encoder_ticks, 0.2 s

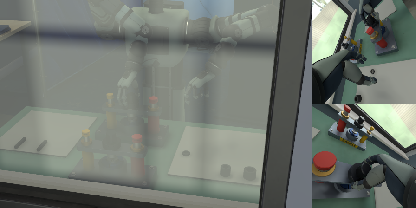R joints 132 -3 61 115 68 2 54, 452 -5 144, 5 15 -99, 89 -46 -3, 57, tips 12 2 105, 20 72 105, 5 72 105, -8 36 47. L joints 146 64 37 117 41 -21 -87, 451 248 172, 0 0 -100, -59 81 0, 56, tips 12 -5 105, 20 -73 105, 5 -73 105, -9 -34 55. Torso joints 737. Base. Camera 1944 450 844, -88 -21 -42, -23 97 -1
3550,2009,2740,3355,2826,2072,2658,57,12,2,105,20,72,105,5,72,105,-8,36,47,3710,2780,2467,3377,2511,1810,1060,56,12,-5,105,20,-73,105,5,-73,105,-9,-34,55,737,0,0,2048

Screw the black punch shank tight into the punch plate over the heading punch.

3549,2100,2719,3409,2720,2160,2451,60,13,0,105,20,74,105,5,74,105,-8,36,47,3710,2779,2467,3377,2511,1811,1061,56,12,-4,105,20,-73,105,5,-74,105,-9,-33,55,737,0,0,2048
